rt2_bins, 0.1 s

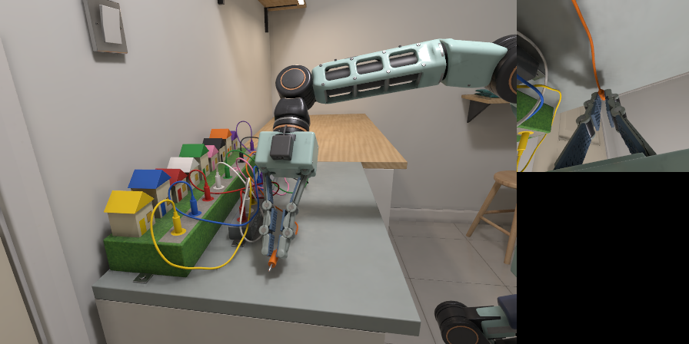R 632 249 47, 7 61 -79, -99 13 1, 10. Base. Camera 559 659 303, 21 -93 -31, -98 -21 -5

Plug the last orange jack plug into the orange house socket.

0 123 118 139 110 131 136 255 128 128 128
